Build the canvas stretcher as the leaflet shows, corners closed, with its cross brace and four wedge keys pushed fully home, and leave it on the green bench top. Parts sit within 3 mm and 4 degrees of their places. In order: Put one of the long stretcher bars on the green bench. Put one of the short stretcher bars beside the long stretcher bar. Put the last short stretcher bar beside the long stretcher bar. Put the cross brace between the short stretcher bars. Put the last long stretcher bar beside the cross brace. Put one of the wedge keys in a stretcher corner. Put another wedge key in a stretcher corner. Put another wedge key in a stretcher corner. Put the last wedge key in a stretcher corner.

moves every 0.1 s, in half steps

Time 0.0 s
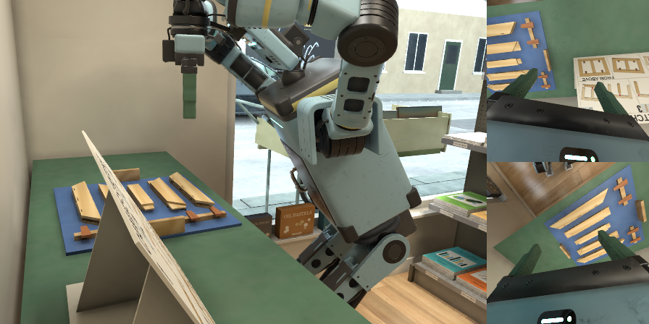C515 R462529529500600500515500401110e475495602 L476529426499600500515500401110e551489427

hold
B500501501
B501505504
B501510508
B501514513
B502519517
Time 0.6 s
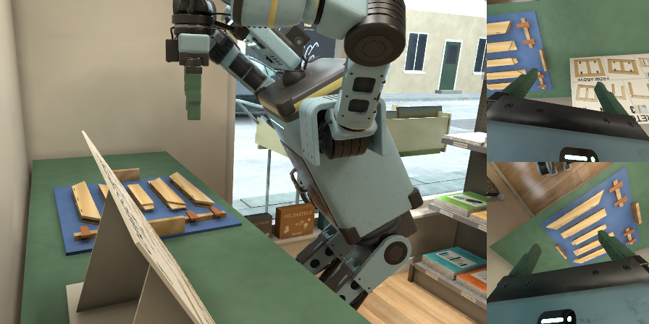C515 R462529523500600500517500401110e474495596 L479529421499600499517499402110e554489423

B502523520
B502526523
B503530526
B503532528
B503534530
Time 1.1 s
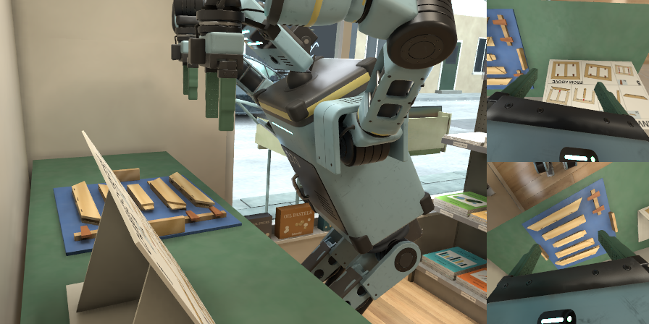C515 R467529498500600500526500403110e471495572 L492529398499600499526500404110e567489407

B503536531
B503537532
B503537532
B503537533
B503536532
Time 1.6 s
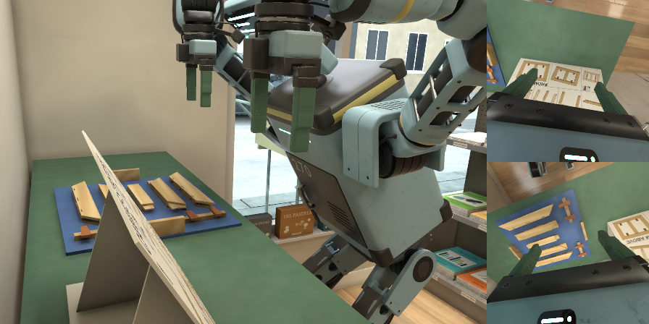C515 R476529466500600500538500407110e471495540 L514529370499600499538500407110e587489388

B503534530
B503531527
B502529525
B502526523
B502522520
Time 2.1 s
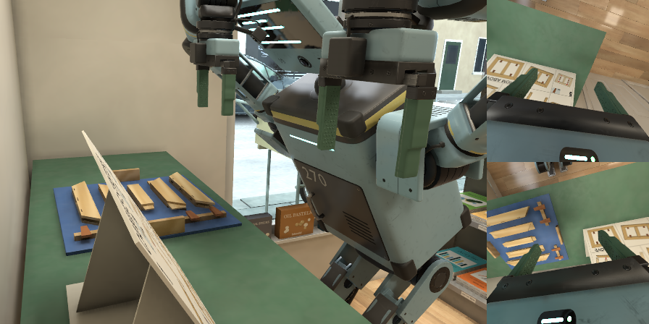C515 R487529440500600500547500412110e475495514 L534529348499600499547500412110e605489374

B502518516
B501514512
B501509508
hold
hold
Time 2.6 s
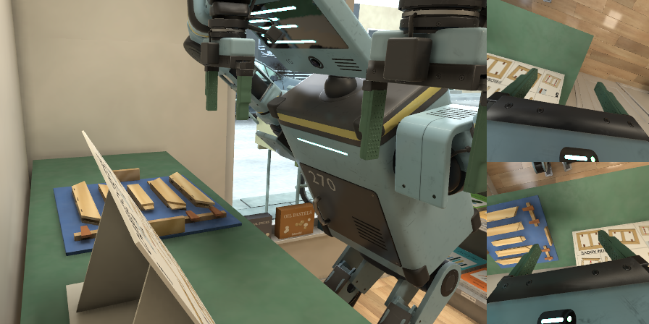C515 R492529430500600500551501414110e477495503 L543529340499600499551500414110e613489369

hold
hold
hold
R497508510500506500460
R492518525500514500460
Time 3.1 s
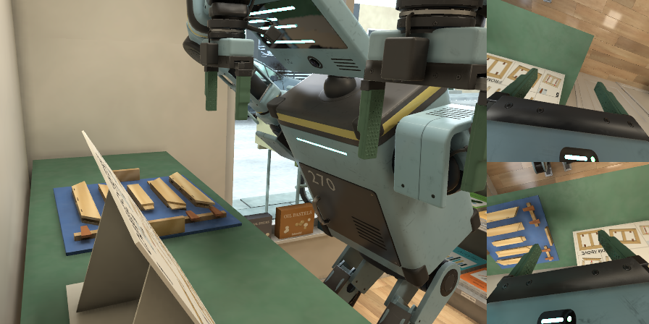C515 R492529431500600500549500413103e476495504 L543529341499600499551500414110e612489369

R483530548500524500460
R477542566500534500460
R474556582500544500472e463508590
R470562594501550498500e458524598
R469564598501552498500e456540597
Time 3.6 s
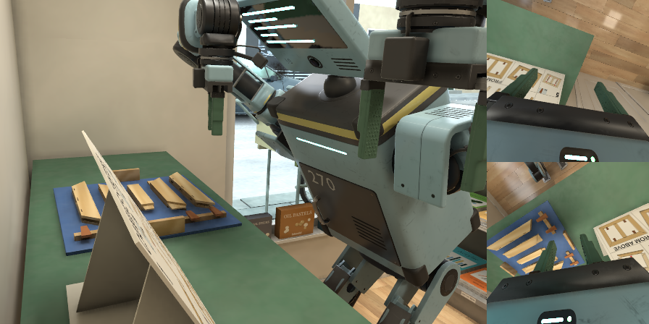C515 R486540448499600500521500402047e466499525 L543529341499600499551500414110e612489369

R468566597500554500500
R468564597500554500500e471550599
R469564598500552500500e478556599
R468566597503552499500
R467566599503552499500
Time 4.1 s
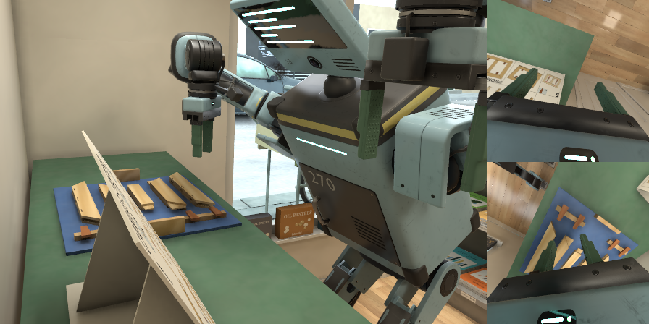C515 R476560477500600500466500406047e459512552 L543529341499600499551500414110e612490369

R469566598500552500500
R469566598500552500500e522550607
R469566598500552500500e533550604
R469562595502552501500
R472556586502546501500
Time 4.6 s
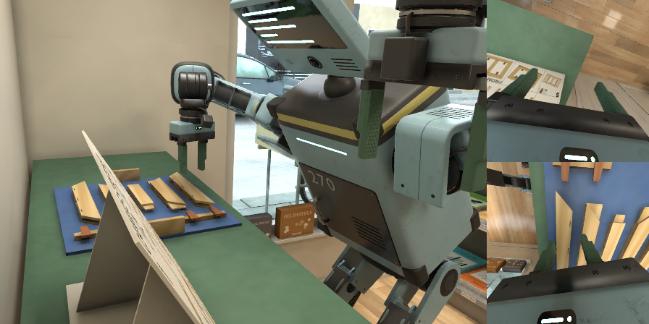C515 R467578504500600500425500434047e465527581 L543529341499600499551500414110e612490369

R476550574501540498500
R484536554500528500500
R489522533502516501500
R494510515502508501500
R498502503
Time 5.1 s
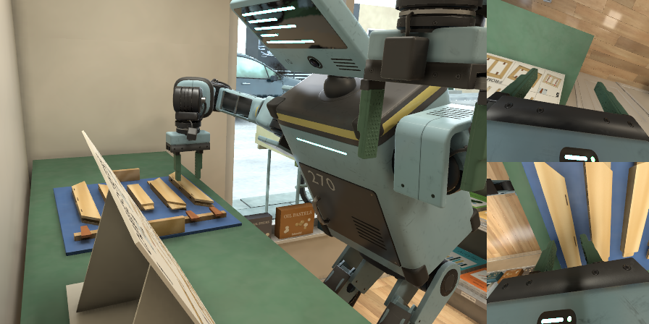C515 R463587517500600500412500453047e472537593 L543529341499600499551500414110e612489369

hold
hold
R497500510
R493500524
R490500536
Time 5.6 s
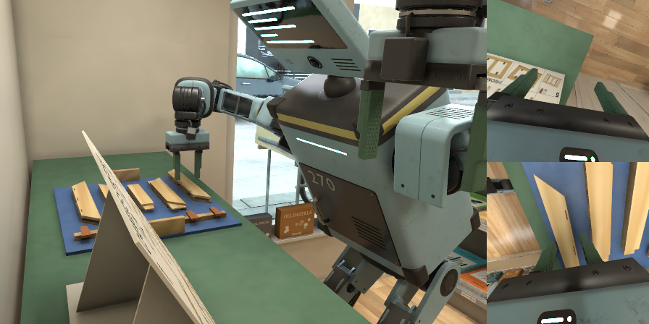C515 R462587518500600500412500453047e474538595 L543529341500600499551500414110e612489369

R489500542
R490500536
R492500528
R495500516
hold
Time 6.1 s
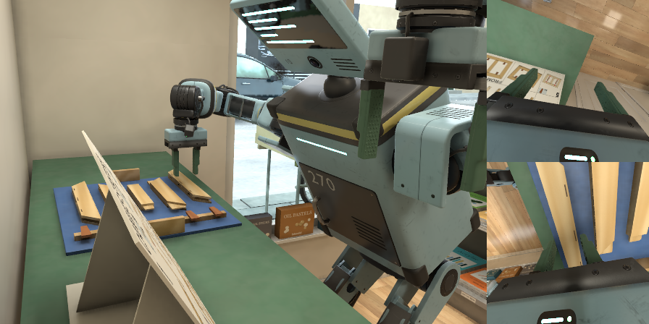C515 R459587527500600500412500453047e480542601 L543529341499600499551500414110e612489369

hold
hold
R500504500
R500508500
R500516500
R500524500
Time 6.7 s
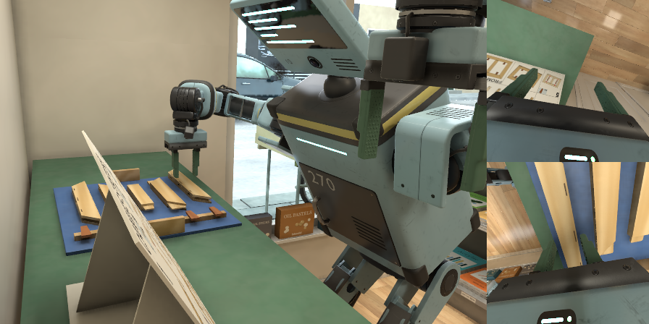C515 R459588528500600500412500453047e480542601 L543529341499600499551500414110e612489369

R500526500
R500524500501502498500
R501516498
R500510500
R500504500
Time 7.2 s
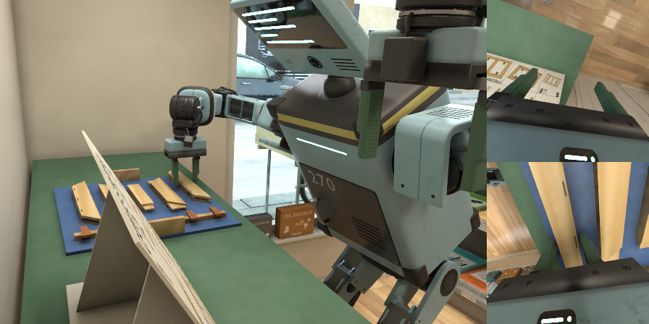C515 R459594527501600501411501454047e480543601 L543529341500600499551500414110e612489369

hold
R500500500500500500460
R500500500500500500460
R500500500500500500461
hold
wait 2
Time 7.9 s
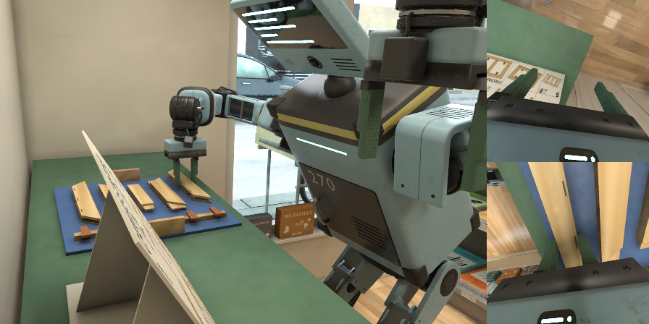C515 R459594527501600501411501454037e480543601 L543529341499600499551500414110e612489369

R499492502
R497482505500504500500
R490472520500518500500
R484466535500532500500
R475464553500548500500
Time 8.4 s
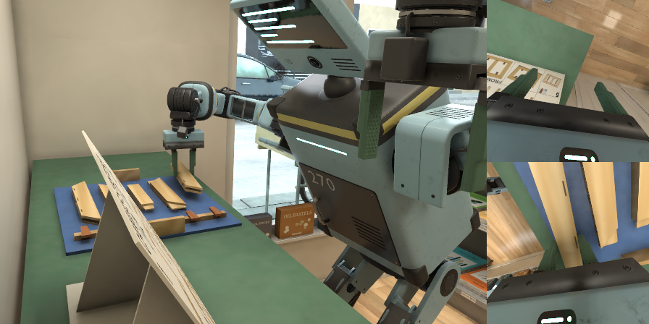C515 R457588533501600500405501470037e483544604 L543529341499600499551500414110e612489369

R466466568500564500500
R460470574500572500500
R453474570502574501500
R443478557502576501500
R434482540501576498500
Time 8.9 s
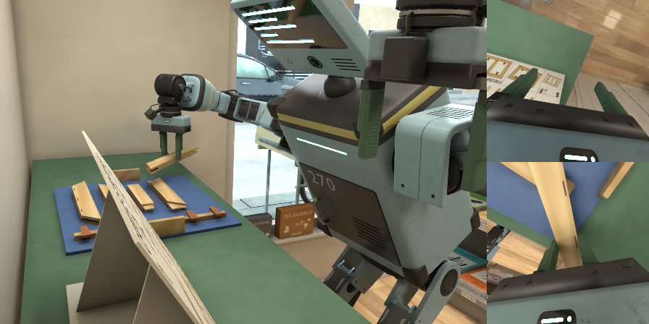C515 R443580550501600499408501538037e490547609 L543529341499600499551500414110e612489369

R422484521500576500500
R416488508502576501500
R423496500502568501500
R436506499502556501500
R453520500502538501500
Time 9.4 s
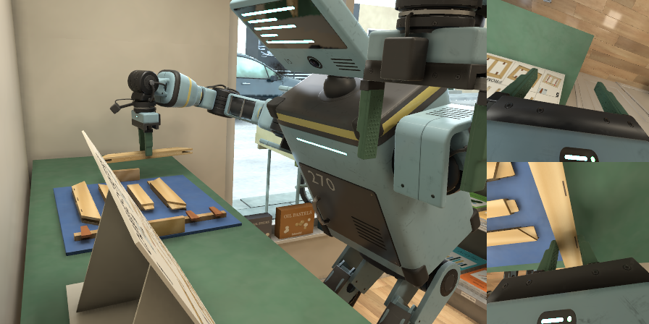C515 R424580552501600499448501585037e481543602 L543529341500600499551500414110e612489369

R472534500501522503500
R488544500499510502500
R497548501
R500546500500500500500
R501540498
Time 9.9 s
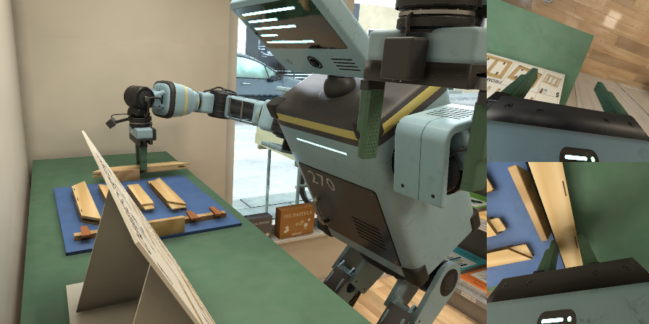C515 R421592552501600499454501589037e480544601 L543529341500600499551500414110e612489369

R500528500
R500518500
R500508500
hold
hold
R501502498
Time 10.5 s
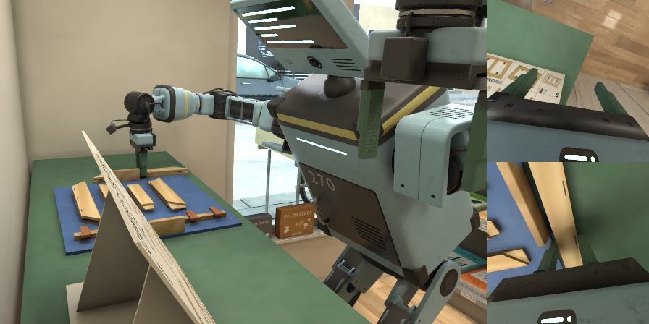C515 R421595552501600499454501589037e481545602 L543529341500600499551500414110e612489369

R501504498
R502506497
R501506494
R501502494
R504500493
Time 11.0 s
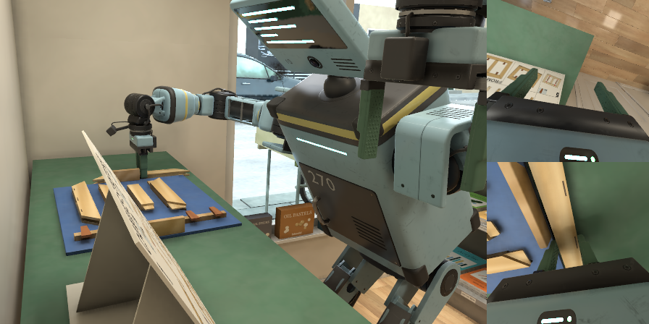C515 R422596551501600499454501589037e480545602 L543529341500600499551500414110e612489369

R505500491
R505500491
hold
R500500496
hold
hold
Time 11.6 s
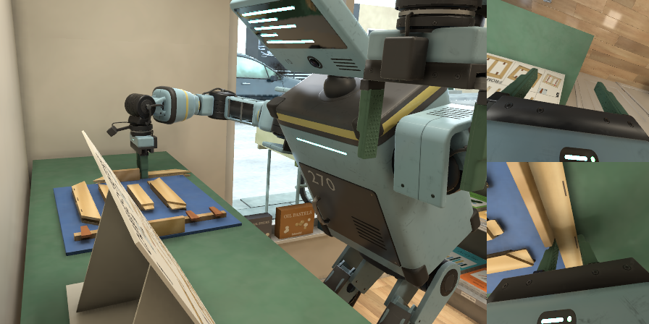C515 R423596550501600500453501589037e480545601 L543529341499600499551500414110e612489369

hold
R501500498499500502510
hold
hold
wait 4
R500492500
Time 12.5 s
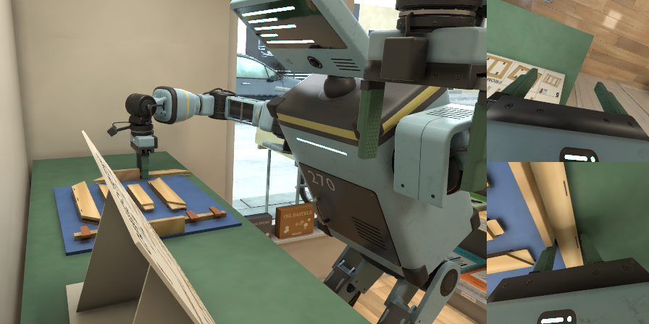C515 R423596549500600499453501588047e480545602 L543529341499600499551500414110e612489369

R500480500
R503464495500496500500
R507454488501490498500
R517456471501476498500
R527464451500460500500
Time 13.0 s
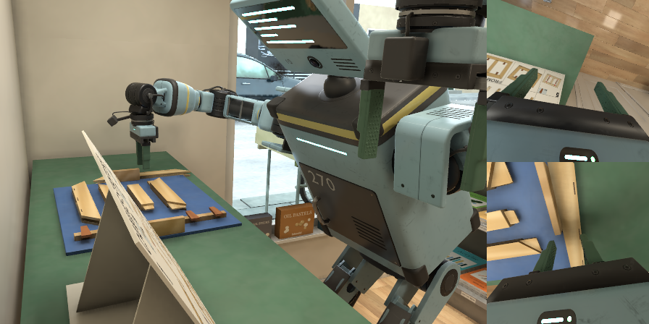C515 R425587546501600499445501584047e479544600 L543529341500600499551500414110e612489369

R539478430500442500500
R547492418500430500500
R552500410500424500500
R551500407500424500500e465484461
R553502408500422500500e463480457
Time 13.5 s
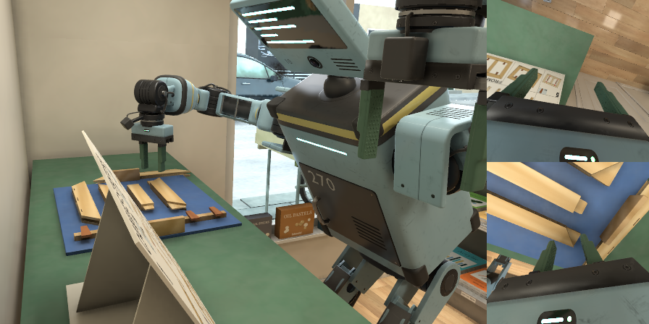C515 R438584524500600500406500534047e471541593 L543529341500600499551500414110e612489369

R553502408500424500500e460482450
R552502410498426499500e459482440
R550504413498428499500
R541510427500438500500
R531514444500454500500
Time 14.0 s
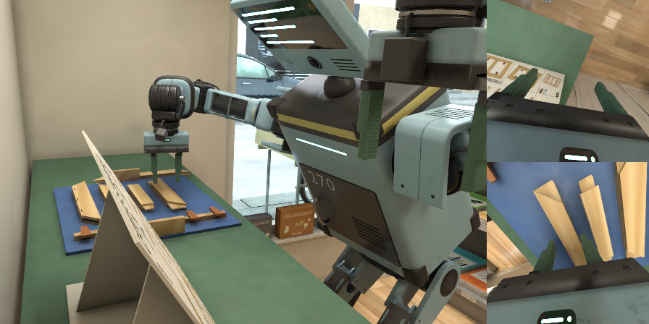C515 R451585501500600501406500466047e461537577 L543529341500600499551500414110e612490369

R519514465498472499500
R509512485498486499500
R503508495
hold
R500500500500500500500
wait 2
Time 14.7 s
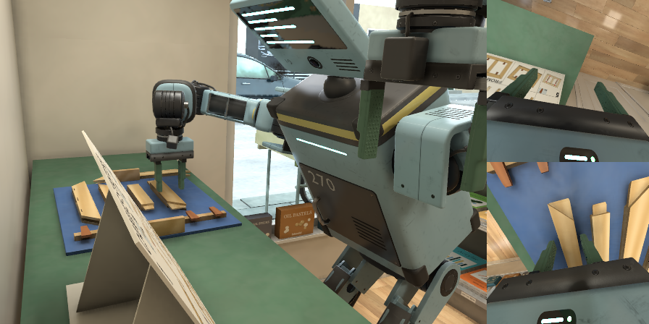C515 R454588496500600500412500453047e459537573 L543529341499600499551500414110e612490369

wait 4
R499504502
R500510500
R500518500
R500524500
R502526501
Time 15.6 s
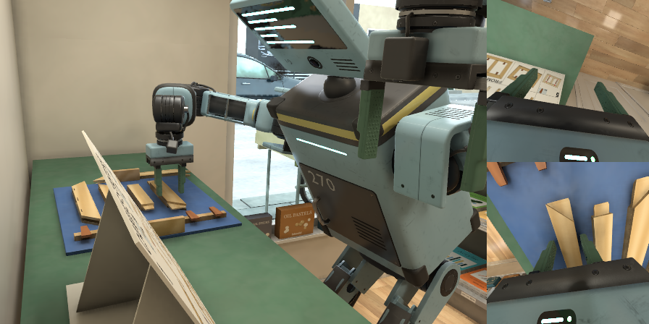C515 R454592496500600500412500453047e458539573 L543529341499600499551500414110e612490369

R502524501
R500516500
R500510500
hold
hold
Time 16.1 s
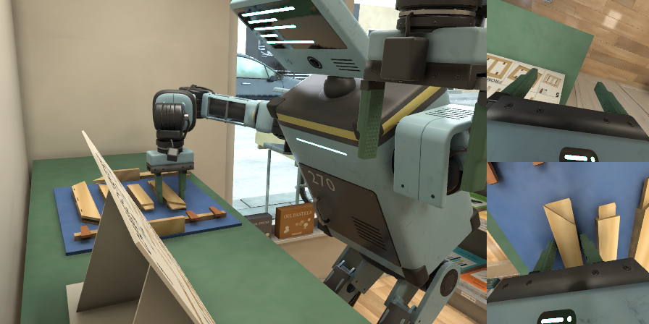C515 R454596496500600500412500453047e458540573 L543529341499600499551500414110e612490369

R498500499500498500460
R498500499500498500460
R500500500500500500460
R500500500500502500490
R500500500500500500490
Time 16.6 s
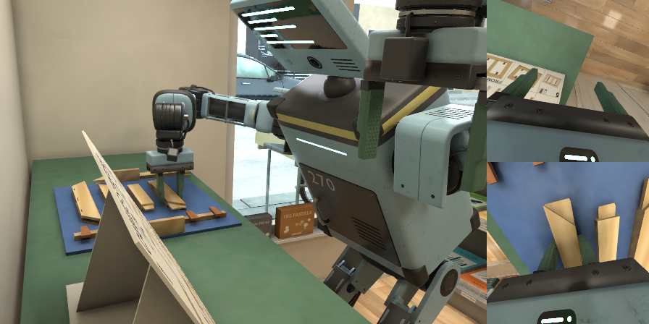C515 R454596496500600500412500453038e458540573 L543529341500600499551500414110e612490369

R500500500500500500490
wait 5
R501492503
R499484509
R495476527
R493474551
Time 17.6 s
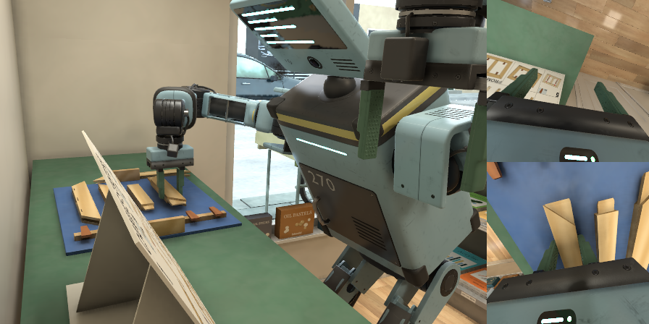C515 R454593498500600500412500453038e460540576 L543529341500600499551500414110e612490369

R489478580
R488486602
R484490616
R483492622
R483494625
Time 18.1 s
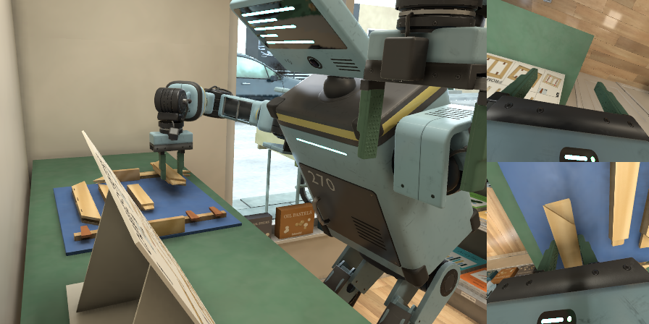C515 R450589527500600500412500453038e477544599 L543529341499600499551500414110e612490369

R483494622
R483496622
R482494624e578524544 Le498500499
R483494625
R483496622
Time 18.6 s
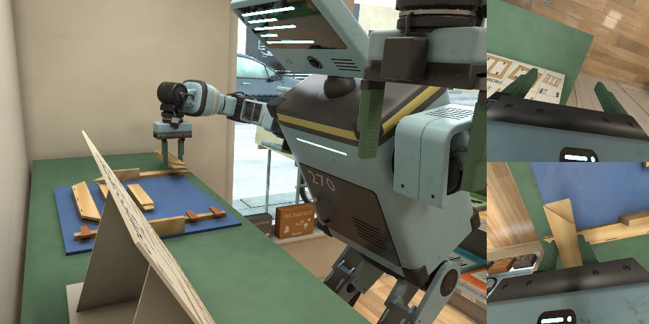C515 R444587561500600499412500453038e499549613 L543529341499600499551500414110e612490369

R485500615
R486504601e539514512
R487516576e524512507
R491526550e520510505
R495532527
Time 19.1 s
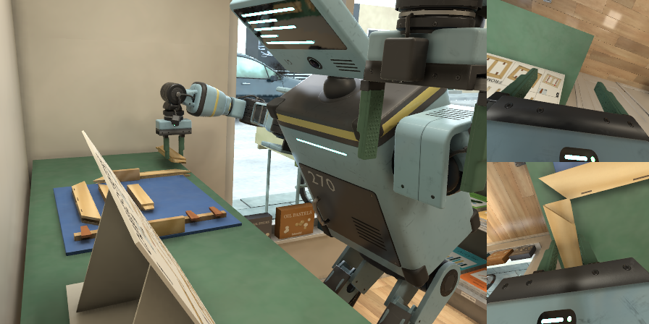C515 R441590585501600500412500453038e509553617 L543529341500600499551500414110e612490369

R497534510
R499528502
R499516497
R501508498
hold
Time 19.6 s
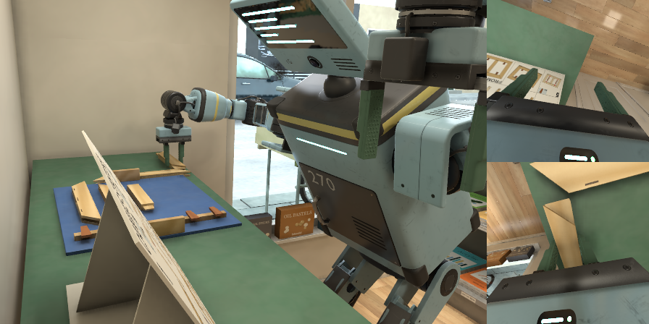C515 R441596586500600500412500453038e510553617 L543529341500600499551500414110e612490369

R500500500
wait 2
R500502500
R499504497
R500504496
R502504492502498501500
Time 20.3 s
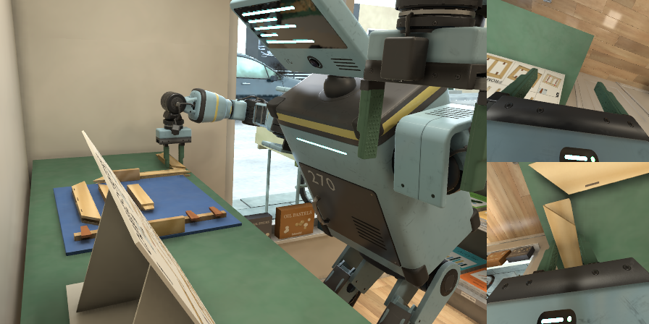C515 R441597585500600500412500453038e510553617 L543529341500600499551500414110e612490369

R507502488
R511500481
R514500473
R515500467
R513500470
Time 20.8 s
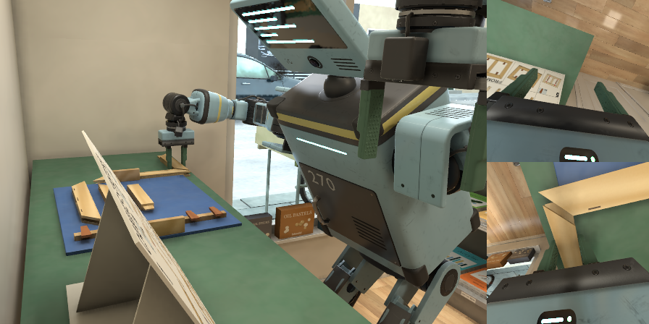C515 R444598579500600501412500452038e511552617 L543529341500600499551500414110e612490369

R512502477
R508502486
R504500493
hold
hold
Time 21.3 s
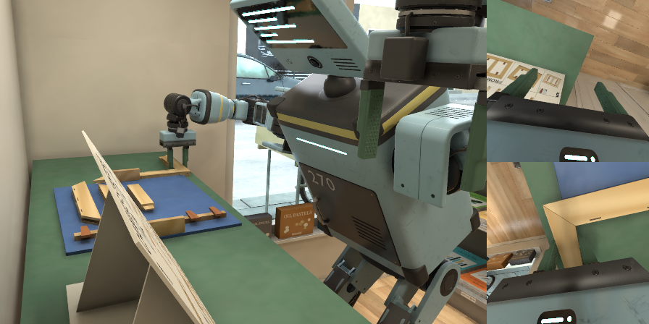C515 R446598576500600501412500452038e510552617 L543529341500600499551500414110e612490369

R500500500500500500510
hold
hold
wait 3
R500492500
R499480497e498508499
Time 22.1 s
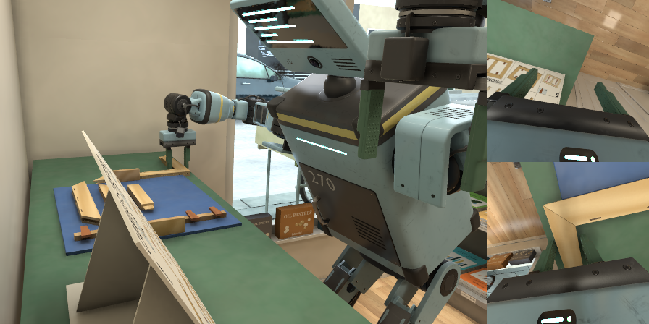C515 R446597576500600501412500452048e510552617 L543529341500600499551500414110e612490369

R498464492
R495456485
R493458465
R487462441
R478476412
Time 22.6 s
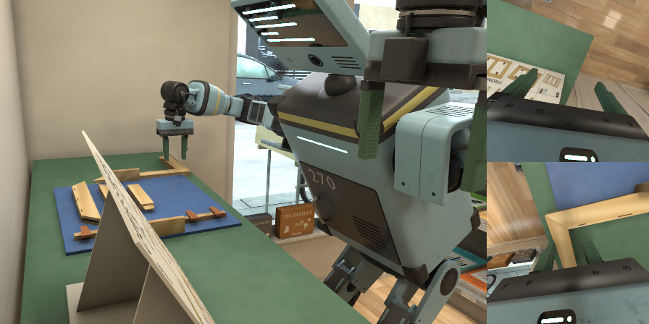C515 R444586568500600501412500452048e503550615 L543529341500600499551500414110e613489369

R473490393
R472498383
R471498380
R471498380
R471500380497500501500
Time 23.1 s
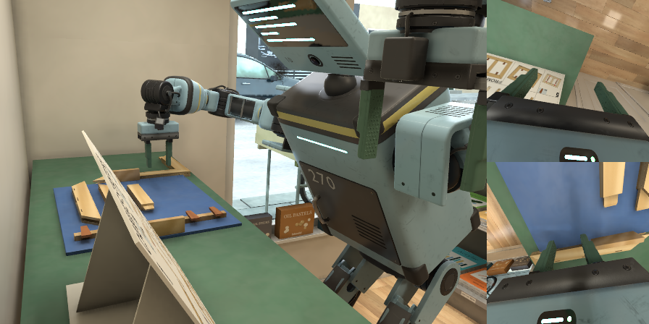C515 R437585540500600501412501452048e479543600 L543529341500600499551500414110e613489369

R471500380
R471500380
R472500379e432480403 Le499500502
R471500380e441480400
R471498385e449484398
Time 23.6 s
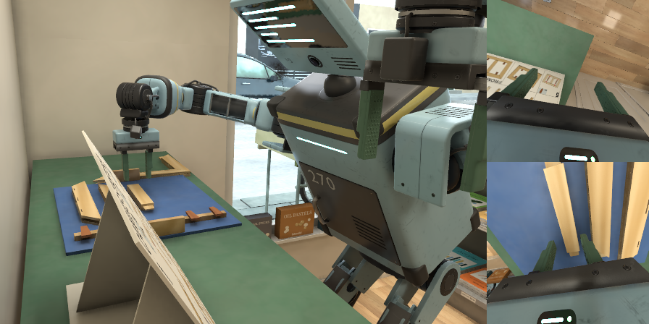C515 R429585504500600501412500453048e459537575 L543529341500600499551499414110e612489369

R473502389e458490398
R478508405e471492413
R482514429
R488512458
R495512481
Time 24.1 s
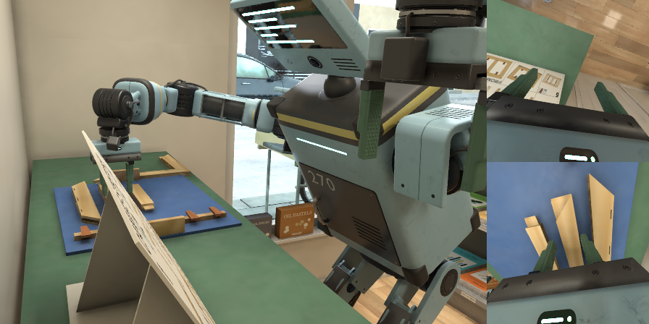C515 R424587481500600501412500452048e452536553 L543529341500600499551500414110e612489369

R499508495
hold
R500500500
hold
hold
R500504500
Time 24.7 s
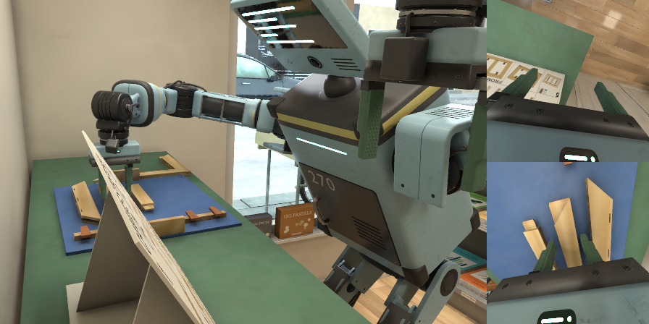C515 R424588480500600500412500452048e452536552 L543529341500600499551500414110e612489369

R500510500500502500500
R500518500
R500524500
R500524500
R500522500498500499500
